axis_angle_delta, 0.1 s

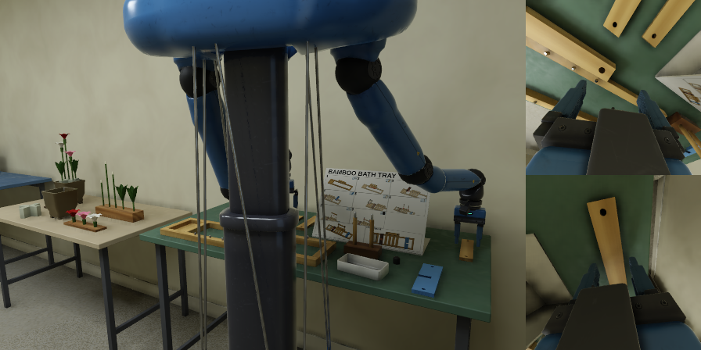R 469 -606 839, -1 1 -100, -28 -96 0, 56. L 509 69 915, 0 0 -100, 9 -100 0, 94. Base. Camera -904 -209 1306, 96 24 -17, 24 -97 -2

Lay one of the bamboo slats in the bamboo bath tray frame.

right position: 0.0 0.0 -1.7; rotation: -0.76 -0.65 0.02 0.1
left position: 0.0 0.0 0.0
base: 0.0 0.0 0.0
